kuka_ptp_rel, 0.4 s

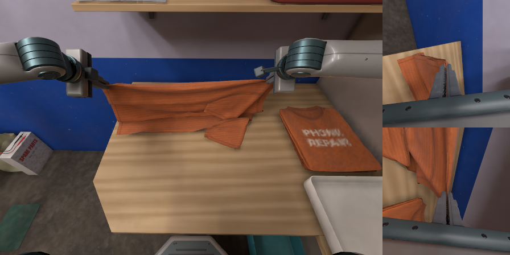R joints 104 53 -106 123 -132 78 -8, 682 -302 1030, 69 -16 -70, 71 0 70, 3. L joints 104 62 -104 126 55 -68 -18, 652 322 1028, 67 0 -75, 75 0 67, 4. Torso joints 686. Base. Head 0 50. Camera 132 0 1407, 64 0 -77, 0 -100 0

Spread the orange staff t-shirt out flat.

R: PTP_REL {A1 -1.66, A2 1.19, A3 -1.51, A4 4.27, A5 -0.63, A6 1.42, A7 2.79}
R: GRIP(1.4)
L: PTP_REL {A1 -2.33, A2 1.21, A3 -0.91, A4 3.13, A5 -1.37, A6 -0.73, A7 1.98}
L: GRIP(2.3)
